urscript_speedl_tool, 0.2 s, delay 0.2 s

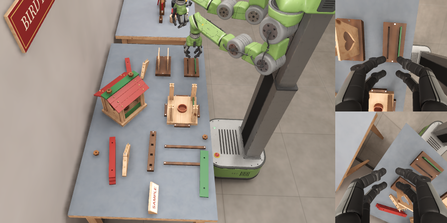R 92 1045 1582, 0 100 0, 59 0 -80, 19, tips 18 -18 146, 18 18 146, -18 18 146, -18 -18 146. L 167 1092 1333, 0 99 11, 100 0 1, 23, tips 19 19 146, 18 -19 146, -18 -19 146, -18 19 146. Base. Camera 1254, 1 78 62, 100 -1 0

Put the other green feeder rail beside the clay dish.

speedl(in_tool([0.000, 0.000, 0.000, 0.00, 0.00, 0.00]), a=5) # right
rq_move(216) # right
set_thumb([0.000, 0.000, 0.000]) # right
set_index([0.000, 0.000, 0.000]) # right
set_middle([0.000, 0.000, 0.000]) # right
set_ring([0.000, 0.000, 0.000]) # right
speedl(in_tool([0.023, 0.040, 0.200, -0.01, 0.02, 0.06]), a=5) # left
rq_move(210) # left
set_thumb([0.000, 0.000, 0.000]) # left
set_index([0.000, 0.000, 0.000]) # left
set_middle([0.000, 0.000, 0.000]) # left
set_ring([0.000, 0.000, 0.000]) # left
set_base([0.000, 0.000, 0.00])
